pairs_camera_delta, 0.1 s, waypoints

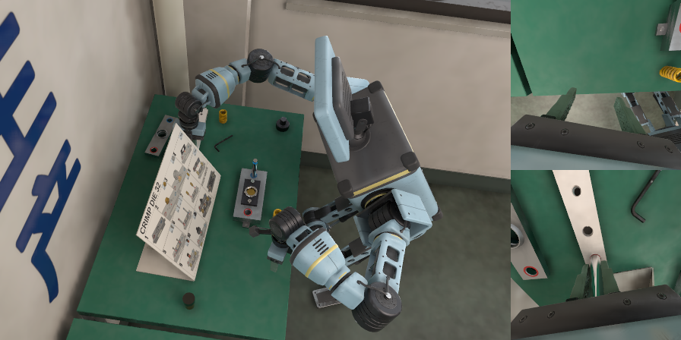R -245 -78 1711, -8 70 71, 99 14 -2, 20. L 71 267 1399, -6 59 80, 39 -73 56, 70. Base. Camera 2260, 6 -58 -81

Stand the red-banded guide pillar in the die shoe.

R: position x=+1 y=-8 z=-11 grip=-20 | L: position x=+0 y=+0 z=+1 | base forward=+0 left=+0 turn_left=+0.0
